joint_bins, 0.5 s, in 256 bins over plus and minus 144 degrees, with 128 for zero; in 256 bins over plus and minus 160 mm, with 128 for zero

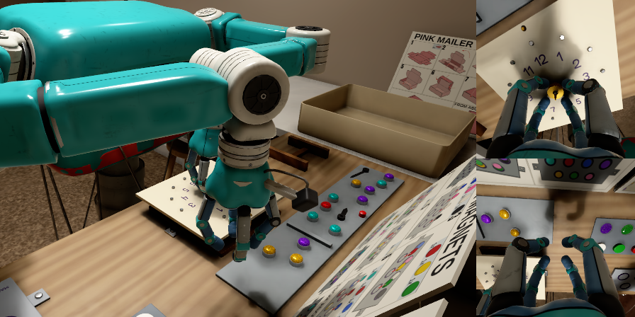R joints 86 50 -63 90 -88 97 14, 516 -193 97, -1 1 -100, -72 -69 0, 31, tips 0 -22 123, 22 0 123, 0 22 123, -22 0 123. L joints 97 17 -73 96 -89 90 25, 360 -56 56, 0 0 -100, 29 -96 0, 31, tips 0 22 123, 22 0 123, 0 -22 123, -22 0 123. Torso joints 311. Base. Camera 735 -515 419, -51 73 -46, 80 60 6

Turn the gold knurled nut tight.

128 128 128 128 128 128 128 64 128 128 128 128 128 128 128 128 128 128 128 128 129 128 127 128 128 128 184 62 128 128 128 128 128 128 128 128 128 128 128 128 128 128 128 128
